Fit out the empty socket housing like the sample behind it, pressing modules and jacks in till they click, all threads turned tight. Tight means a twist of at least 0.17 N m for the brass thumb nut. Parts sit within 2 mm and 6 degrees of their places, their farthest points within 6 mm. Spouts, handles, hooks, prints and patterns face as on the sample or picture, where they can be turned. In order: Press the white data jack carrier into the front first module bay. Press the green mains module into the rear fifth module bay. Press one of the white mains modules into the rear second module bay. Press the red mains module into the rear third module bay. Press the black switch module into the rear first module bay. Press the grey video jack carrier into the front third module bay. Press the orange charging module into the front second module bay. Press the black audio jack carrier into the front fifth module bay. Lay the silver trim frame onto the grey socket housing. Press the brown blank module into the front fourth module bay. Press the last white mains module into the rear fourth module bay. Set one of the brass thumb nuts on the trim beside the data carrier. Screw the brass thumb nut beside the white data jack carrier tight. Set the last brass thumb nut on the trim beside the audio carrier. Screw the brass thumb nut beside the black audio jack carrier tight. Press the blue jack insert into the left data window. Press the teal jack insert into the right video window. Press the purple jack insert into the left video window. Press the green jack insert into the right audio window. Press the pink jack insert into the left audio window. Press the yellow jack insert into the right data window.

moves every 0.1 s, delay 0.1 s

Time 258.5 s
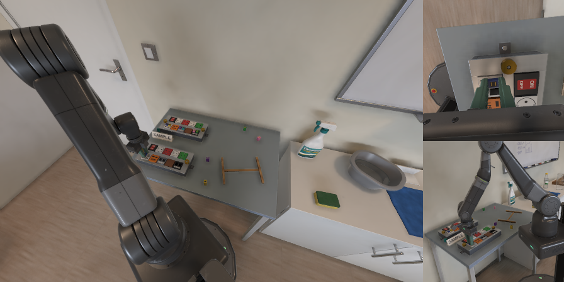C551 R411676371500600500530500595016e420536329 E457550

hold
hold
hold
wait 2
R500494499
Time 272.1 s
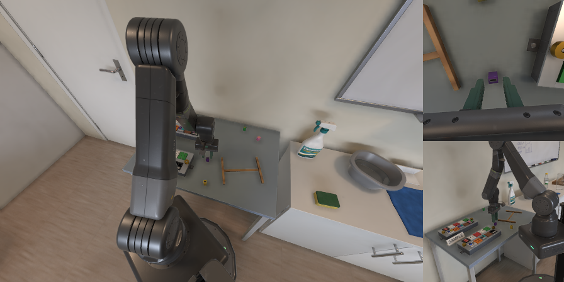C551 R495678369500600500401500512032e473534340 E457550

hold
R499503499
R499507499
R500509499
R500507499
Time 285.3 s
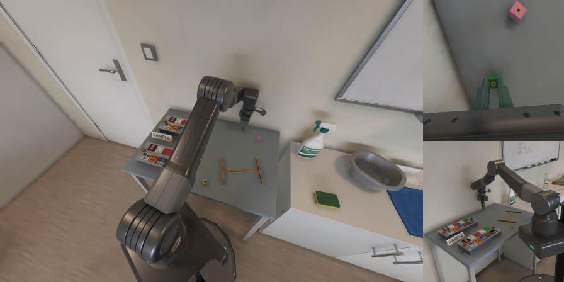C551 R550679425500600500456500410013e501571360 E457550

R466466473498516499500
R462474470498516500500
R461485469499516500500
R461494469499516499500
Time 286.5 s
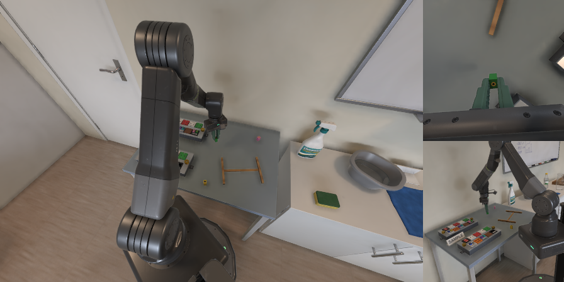C551 R504666389503600494408501461013e475535340 E457550

R461499469500516499500
R461499469500516499500
R460499469499517499500
R460499469499517498500
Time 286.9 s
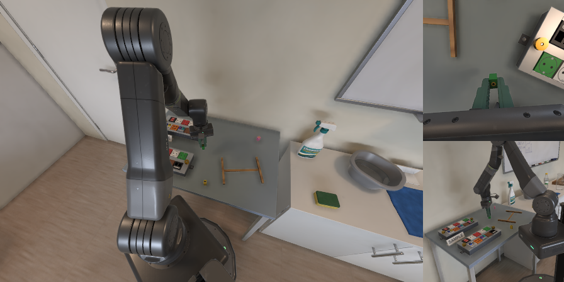C551 R487665376504600493401503485013e465529334 E457550

R461500469499516498500
R462500470499516499500
R465499472500517499500
R470500476500516498500
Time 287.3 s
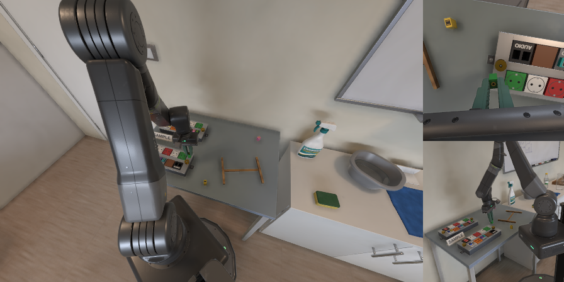C551 R470666363505599491401506509013e455525327 E457550

R479505483499513498500
R487510490500509499500
R494511495500505500500
R498509497
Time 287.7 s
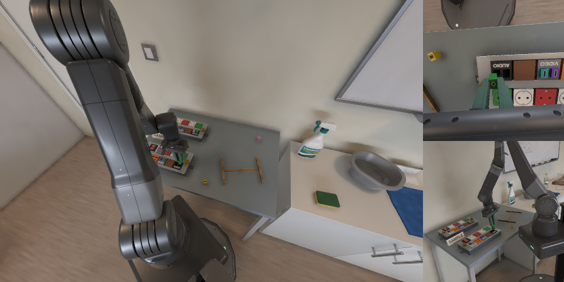C551 R460668355506599490405509529013e448525327 E457550

hold
hold
hold
R500502500
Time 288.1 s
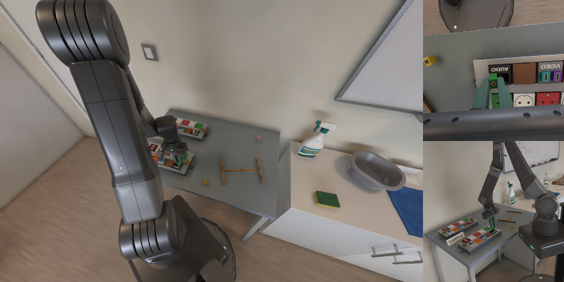C551 R460670355505599489405508530013e448526328 E457550

R500504500
R499503501
R498501502
R498501502
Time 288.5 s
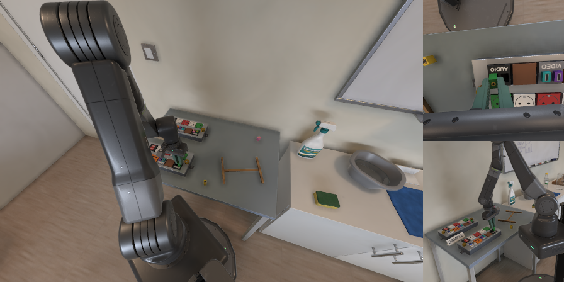C551 R459671355505599490405508530013e447527329 E457550

R499501502
R499502501501500501500
R499503500503500502500
hold
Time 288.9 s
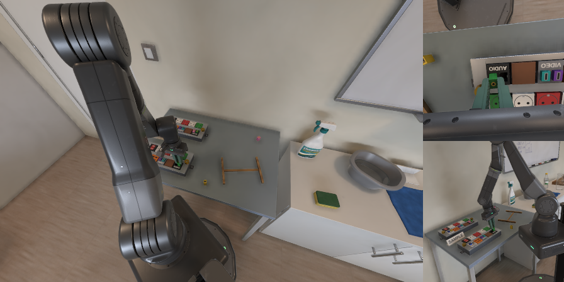C551 R459672356505599490405508530013e447528330 E457550

R499501500
hold
hold
R500505498505500503500
R501509497509500505500
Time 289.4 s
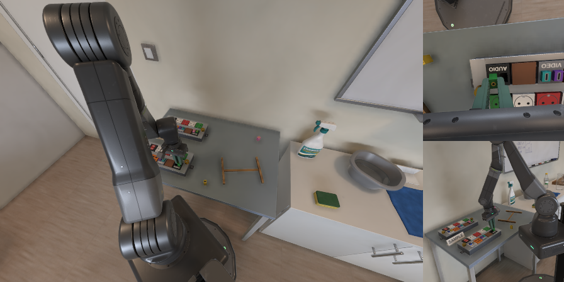C551 R459673356504600492405506530013e447528330 E457550

R500509497507500504500
R500508498503500501500
R500508499
R500509499
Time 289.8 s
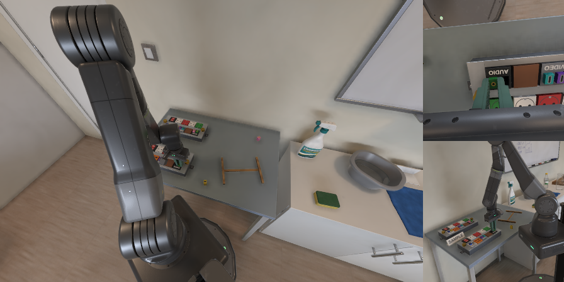C551 R460676355500600501405499530013e448529332 E457550

R500510499
hold
hold
R500504499
R500499499
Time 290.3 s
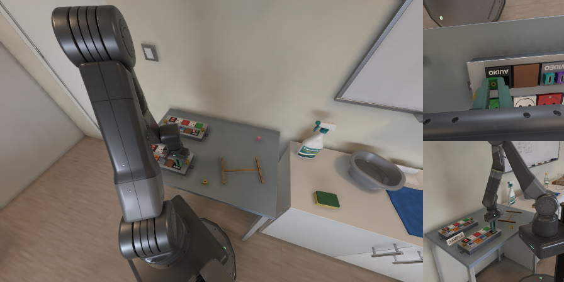C550 R460676356499600501405499531013e448529332 E457550

R500498498
hold
hold
R500499499500500500511
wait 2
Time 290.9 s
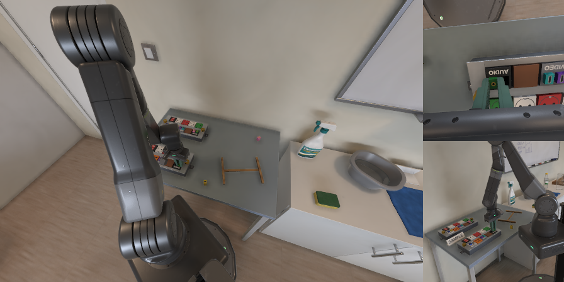C551 R460676355499600501405499531013e448529332 E457550

hold
hold
hold
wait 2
R500494499
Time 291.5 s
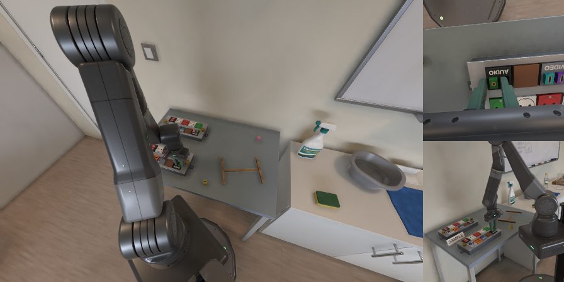C551 R460676355500600500405499530024e448529332 E457550

R500489499
R505489501500498500500
R511492504500496500500
R521496509500494500500
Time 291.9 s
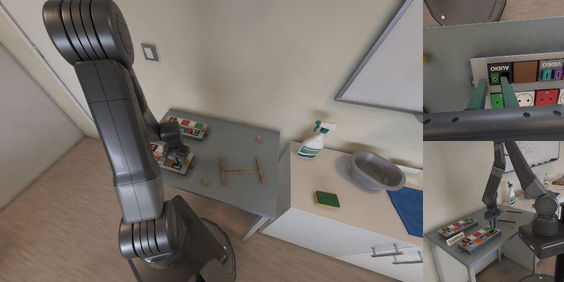C551 R462672356499600501404499528024e451526328 E457550

R531499513500492500508
R540500518500492500500
R545499520500492499500
R547499520500491499500
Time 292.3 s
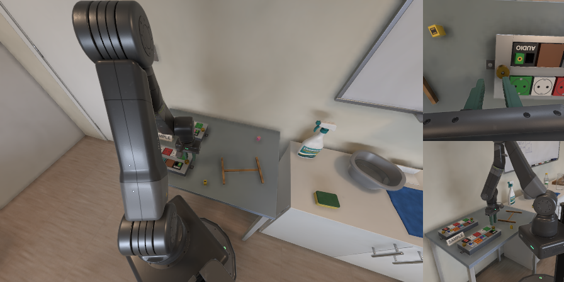C551 R476672363499600500402499518032e458527331 E457550

R547500520500491499500
R547500521500492500500
R546499521500492500500
R546499520500492499500
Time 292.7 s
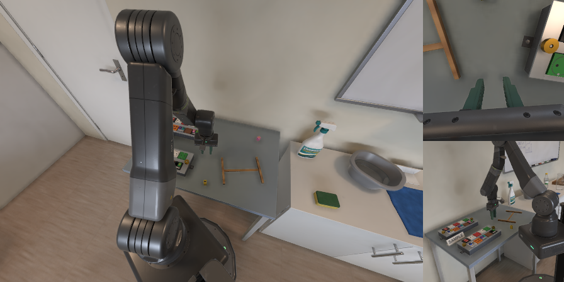C551 R496672372499600500400499505032e471531335 E457550

R546500520501491499500
R546500521501491499500
R546500520500492499500
R546499520500492499500
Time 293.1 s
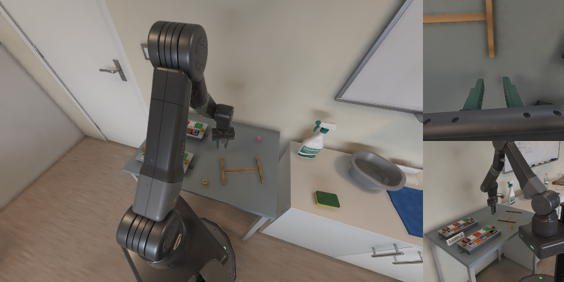C551 R516672381499600500400499491032e483536339 E457550

R547499521500492500500
R547499521500492500500
R546500521501491500500
R545500520501491499500
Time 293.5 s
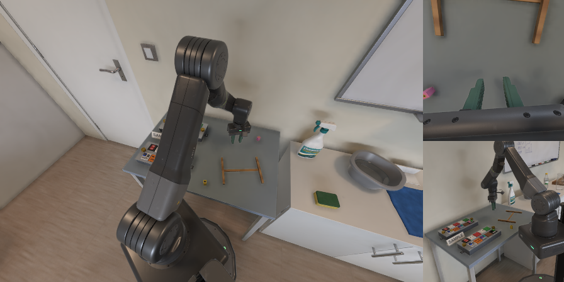C551 R537672391499600500402499479032e494544343 E457550

R546500520500492499500
R547500521500492499500
R546503521500492500500
R541509518501492500500
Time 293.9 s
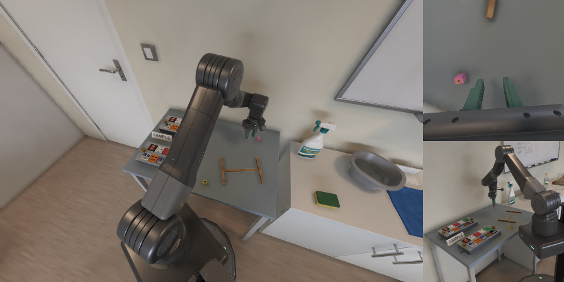C551 R557672400499600500406499466032e505554347 E457550

R534514515501492499500
R524513511500493499500
R515509507500495499500
R506504503
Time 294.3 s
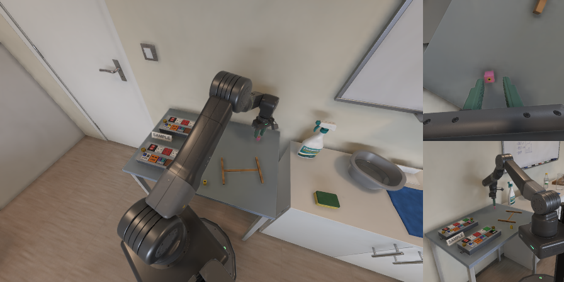C551 R571678406499600499410499456032e514568351 E457550

hold
R499500499
hold
hold
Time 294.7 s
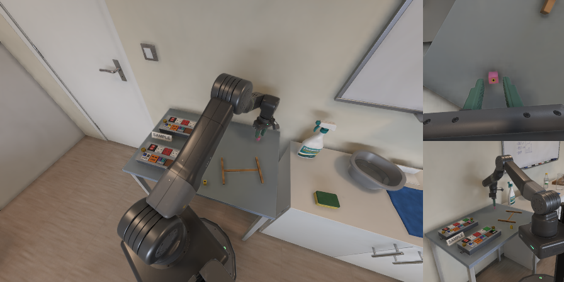C551 R572678406500600500411500455032e515570352 E457550

R499503500500499500500
R499507500500498500500
R499509499
R499507499
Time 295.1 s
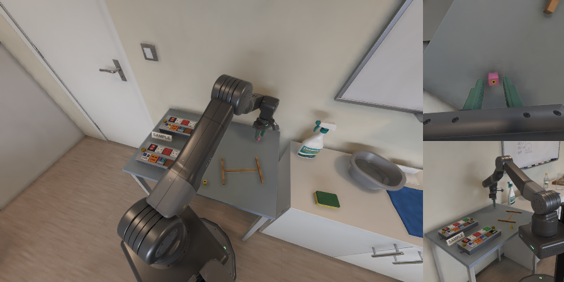C551 R572681406500600500411500454032e515572353 E457550

R499504499
hold
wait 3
R499499500501500500476
hold
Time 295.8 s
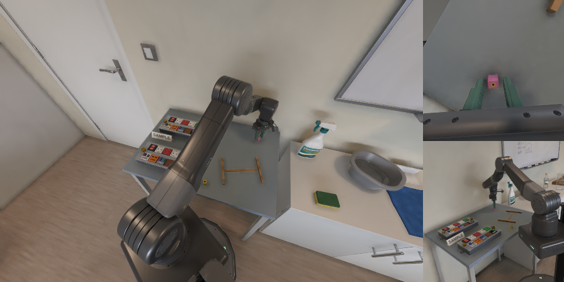C551 R572682406500600500411500454032e515573353 E457550

R500499499500500500500
hold
hold
hold
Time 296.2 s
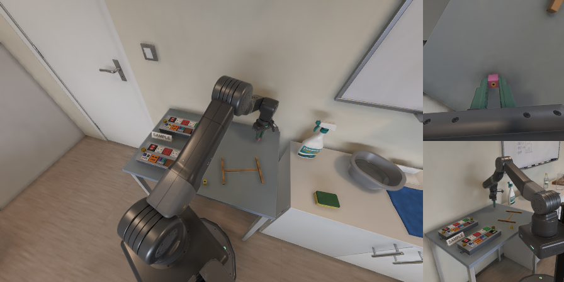C551 R572682406500600500411500454016e515573353 E457550

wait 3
R494493497500498500500
R488486495500496501500
R478474491500494501500
R469467487499493501500
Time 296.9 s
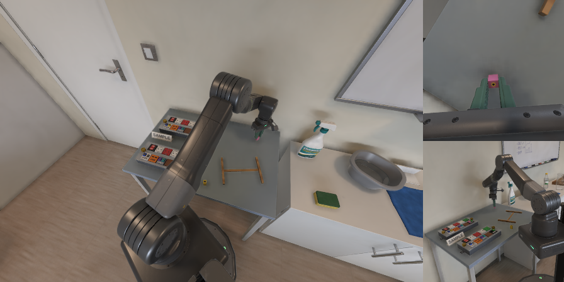C551 R568679405499600500413499450016e514569352 E457550

R461467483499493501500
R457475481499492501500
R455486480499492501500
R454494480499492502500
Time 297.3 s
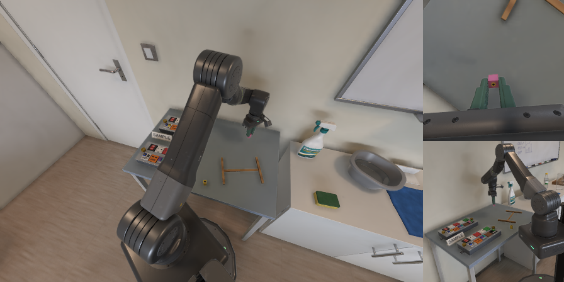C551 R551666398498600499420498441016e504552346 E457550

R455498480499492502500
R455499481500492502500
R454500481500492502500
R454500480500492501500
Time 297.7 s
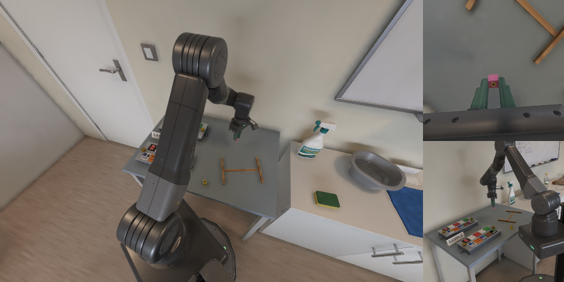C551 R529666389496600498429496430016e491540340 E457550

R455499480499492501500
R455499480499492502500
R455499481500492502500
R455499481500493502500
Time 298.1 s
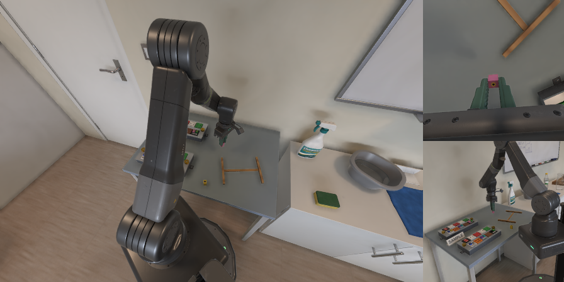C551 R512666381494600497437494423016e484535337 E457550

R455499480500493502500
R455500480500492501500
R455500480500492501500
R455499480500492502500
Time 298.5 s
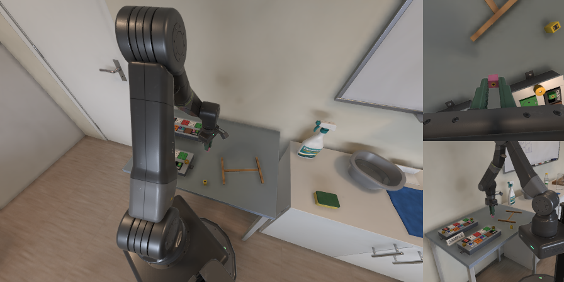C551 R493666373493600496446493416016e473529333 E457550

R455499481500492502500
R455499480500492502500
R455499480500492502500
R456500481500492502500
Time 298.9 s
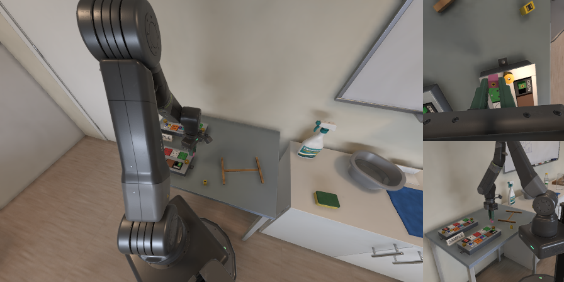C551 R473666364492600496457492410016e463525328 E457550

R459500483500492502500
R465500485500493502500
R476504488500494502500
R486509493500496501500
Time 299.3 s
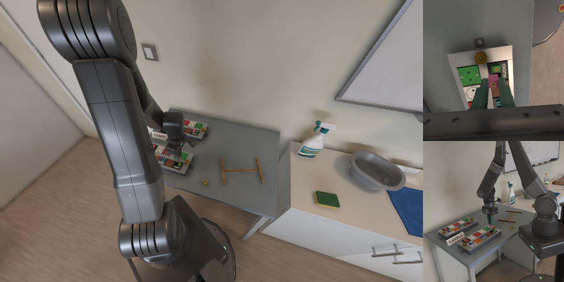C551 R457666358490599495467492406016e453523324 E457550

R493511497500498501500
R498509498
R500505499
hold
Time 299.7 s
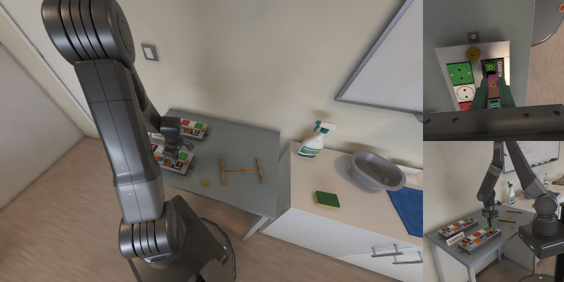C551 R455670356489599494470491405016e451525327 E457550

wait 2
R500501500
R500503500
R502504500
R503502501
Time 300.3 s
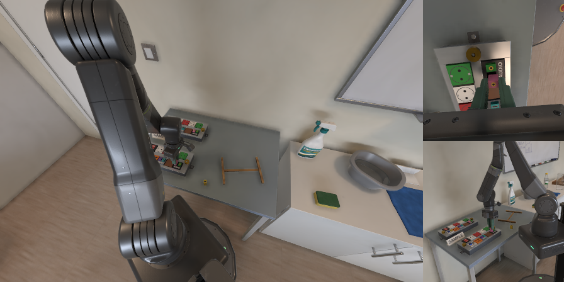C551 R454671357489599494470491405016e450526329 E457550

R503501501
R503501501
R502502500501500498500
R501503500502500497500
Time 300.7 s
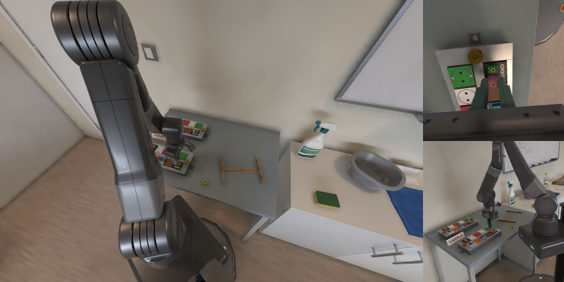C551 R456672357488599494470491405016e451527330 E457550

hold
hold
hold
R501505499503500494500
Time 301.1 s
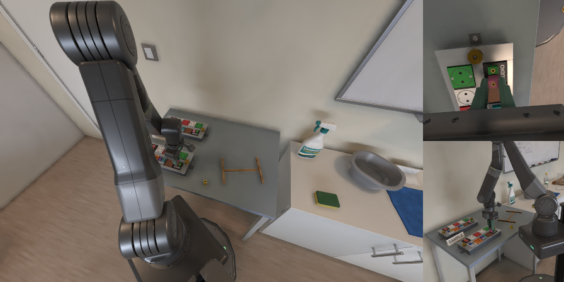C551 R455673357490599495470492405016e450527330 E457550

R499509498505500490500
R499511498504500492500
R500509499
R500508499
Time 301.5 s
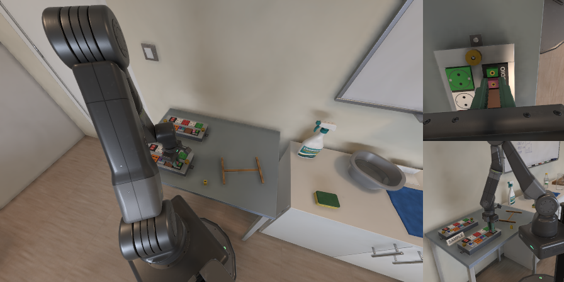C551 R455676357500600500470500405016e445529331 E457550

R501509499
R501510499
hold
hold
R501504499
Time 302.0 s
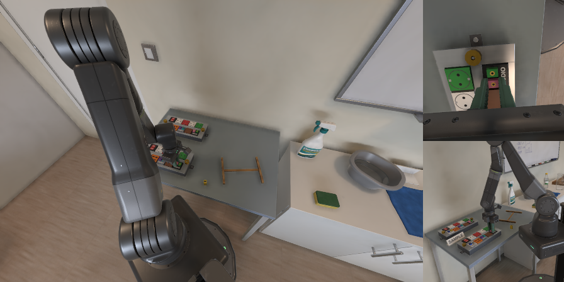C550 R455677357500600500470500405016e445530333 E457550

R501499499
R501498499
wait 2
R501498499500500500511
R500499499
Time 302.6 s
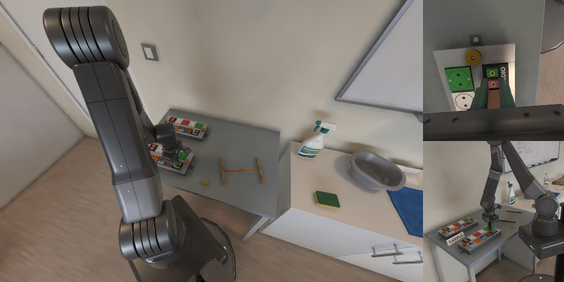C551 R455676357500600500470500405016e445529332 E457550

hold
hold
hold
hold
hold
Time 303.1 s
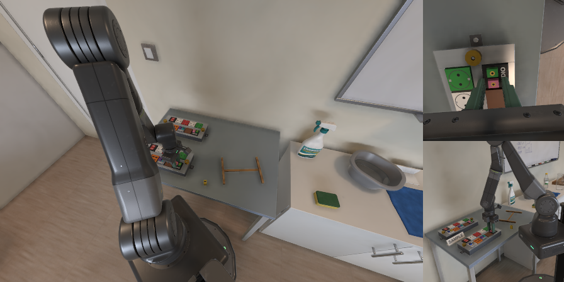C551 R455676357500600500469500405027e445529332 E457550

R500494499
R501489499
R505488496500498500500
R510491493500496499500
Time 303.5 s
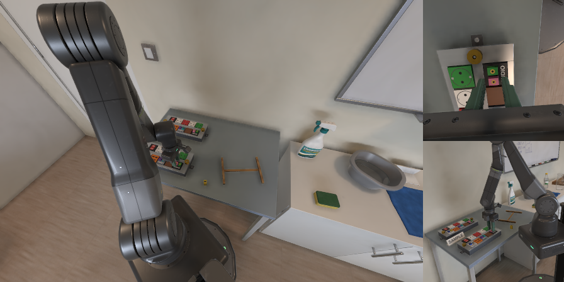C551 R456673356500600500471500404027e446527328 E457550

R520495488500494500500
R529498482500493500504
R537500477500492500500
R541500474500492500500
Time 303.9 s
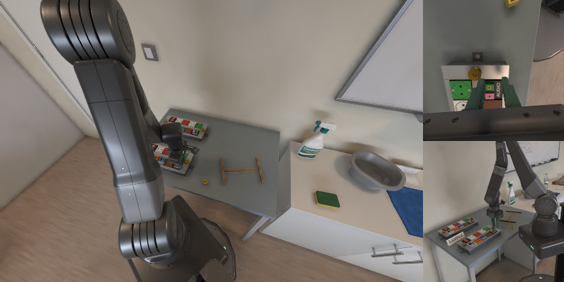C551 R465672351500600500479500402027e451525326 E457550

R543501473500492500500
R542503474500492499500
R538509476500492499500
R532514479500492499500
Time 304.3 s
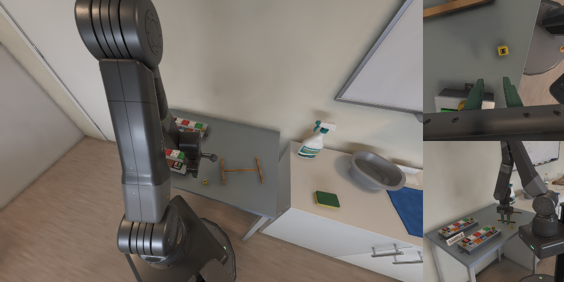C551 R483673340500600500491500400031e464524326 E457550

R523514486500493499500
R514510491500495499500
R506505495
hold
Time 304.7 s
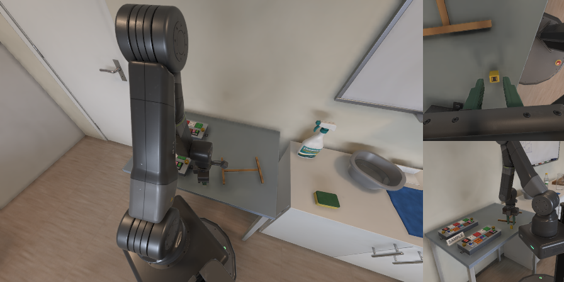C551 R492678334500600500500500400031e474528331 E457550

R500500500500500500500
hold
hold
R499503499
